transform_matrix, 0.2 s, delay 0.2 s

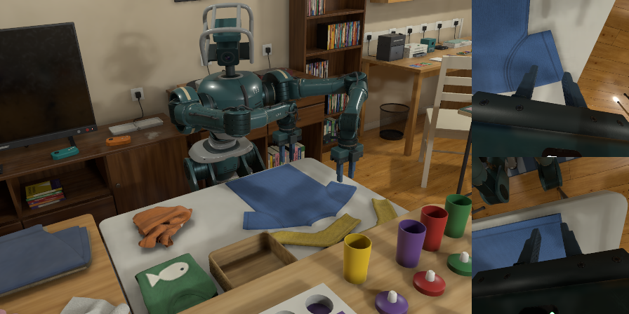R 232 133 803, 0 0 -100, -2 100 0, 34. L 490 208 808, 0 0 -100, -1 100 0, 42. Base. Camera 1433 -692 1496, -81 40 -42, 47 88 -6
right matrix: -1.000 -0.022 0.000 0.232 -0.022 1.000 -0.003 0.133 0.000 -0.003 -1.000 0.803; gripper: 0.034
left matrix: -1.000 -0.008 0.005 0.490 -0.008 1.000 0.002 0.208 -0.005 0.002 -1.000 0.808; gripper: 0.042
base: 0.000 0.000 0.000

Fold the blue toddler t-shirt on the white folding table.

right matrix: -1.000 -0.022 0.000 0.232 -0.022 1.000 -0.002 0.133 0.000 -0.002 -1.000 0.802
left matrix: -1.000 -0.009 0.006 0.490 -0.009 1.000 0.002 0.209 -0.006 0.002 -1.000 0.804
